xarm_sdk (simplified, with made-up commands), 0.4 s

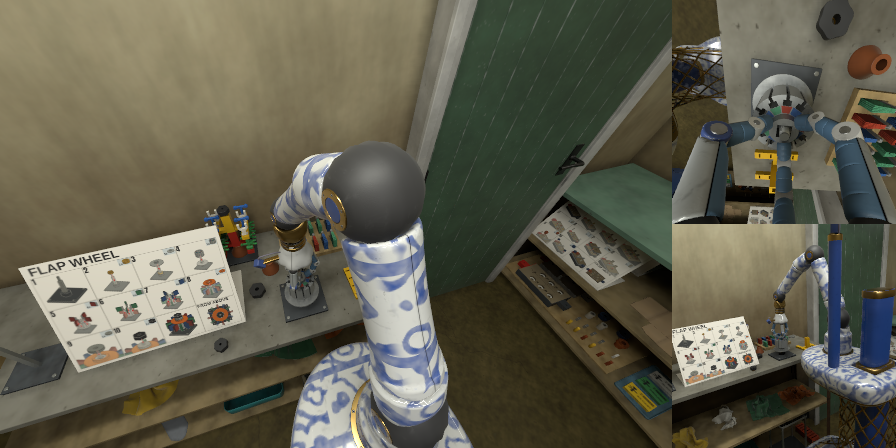R 432 106 125, 2 0 -100, 92 -38 2, 27, tips 0 -22 145, 19 11 145, -18 10 144. Base. Camera 18 127 747, 67 -21 -72, -30 -96 0
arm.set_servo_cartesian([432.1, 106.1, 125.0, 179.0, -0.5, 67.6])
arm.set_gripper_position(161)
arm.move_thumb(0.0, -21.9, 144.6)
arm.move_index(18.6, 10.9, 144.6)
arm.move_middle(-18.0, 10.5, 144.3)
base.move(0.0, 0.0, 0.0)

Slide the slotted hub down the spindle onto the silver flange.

arm.set_servo_cartesian([432.0, 105.5, 109.8, 178.8, -0.6, 67.6])
arm.set_gripper_position(171)
arm.move_thumb(0.0, -23.0, 144.8)
arm.move_index(20.1, 11.9, 144.9)
arm.move_middle(-19.3, 11.6, 144.7)
